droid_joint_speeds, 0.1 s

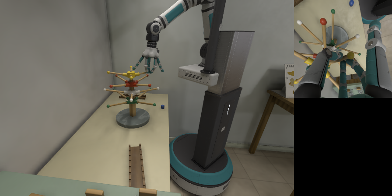R joints -76 11 114 -2 50 -75, 185 470 359, 4 9 -100, -88 47 0, 13, tips 0 -14 144, 98 -32 141, 9 13 145, -9 12 145, -99 -32 141. Torso joints 700. Base. Camera -560 1008 576, 75 -52 -41, -57 -82 0

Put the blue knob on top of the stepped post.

[0.00, -0.07, -0.05, 0.00, 0.12, 0.00, 0.92, 0.000, 0.000, 0.000, 0.000, 0.000, 0.000, 0.000, 0.000, 0.000, 0.000, 0.000, 0.000, 0.000, 0.000, 0.000, 0.000, 0.000, 0.000, 0.00]
